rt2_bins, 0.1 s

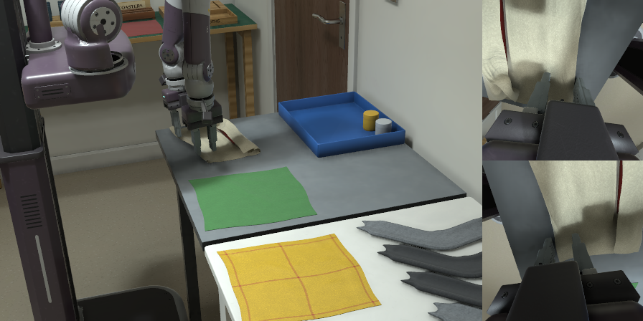R 307 -71 30, 3 9 -100, 99 15 5, 32. L 283 66 29, 6 -8 -100, -99 -15 -5, 41. Base. Camera 21 -1671 766, 21 88 -43, 97 -25 -5

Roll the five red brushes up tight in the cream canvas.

0 128 128 126 128 129 128 169 127 128 126 128 130 128 143 128 128 128
